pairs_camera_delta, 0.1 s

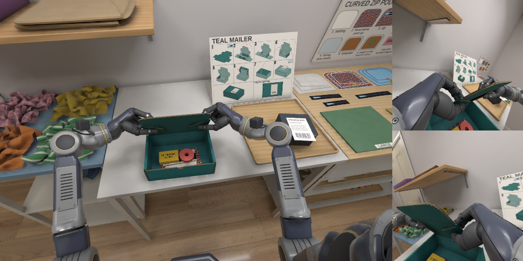R 12 -26 590, -88 33 35, -22 -92 31, 2, tips 14 32 124, 23 49 124, 6 49 125, -10 43 56, -22 42 51. L -131 -14 578, 92 25 30, -10 89 -45, 4, tips 14 -30 124, 22 -48 123, 8 -50 125, -10 -43 56, -22 -42 51. Base. Head -7 49. Camera 1412, 0 -66 -75

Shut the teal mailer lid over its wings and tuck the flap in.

R: position x=+1 y=+26 z=+2 rotation rx=+7.5 ry=-2.8 rz=+0.7 grip=-2 thumb thumb_x=+2 thumb_y=+28 thumb_z=-12 index index_x=-3 index_y=-10 index_z=-5 middle middle_x=-1 middle_y=-13 middle_z=-7 ring ring_x=+0 ring_y=+0 ring_z=+0 little little_x=+0 little_y=+0 little_z=+0 | L: position x=+2 y=+25 z=+2 rotation rx=+5.1 ry=+5.4 rz=+1.3 grip=-4 thumb thumb_x=+2 thumb_y=-29 thumb_z=-12 index index_x=-1 index_y=+6 index_z=-4 middle middle_x=-3 middle_y=+15 middle_z=-8 ring ring_x=+0 ring_y=+0 ring_z=+0 little little_x=+0 little_y=+0 little_z=+0 | base forward=+0 left=+0 turn_left=+0.0 | head pan=+0.1 tilt=-0.1
